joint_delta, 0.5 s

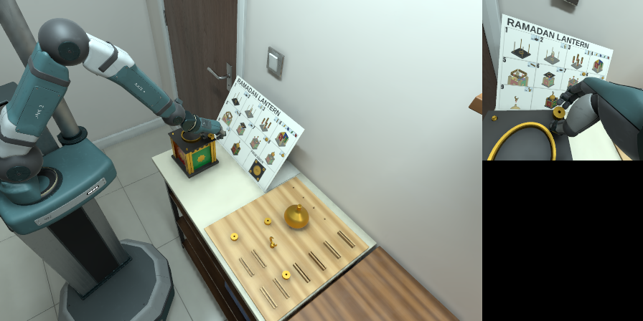R joints -74 33 116 -12 34, 190 562 163, -28 26 -92, 68 73 1, 35, tips 14 23 124, 24 71 125, 6 74 126. Torso joints 738. Base. Camera 826 -14 943, -43 52 -73, 75 66 3

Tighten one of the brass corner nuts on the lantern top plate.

R477506437604069499t501500500i501501500m501498500 B500500500
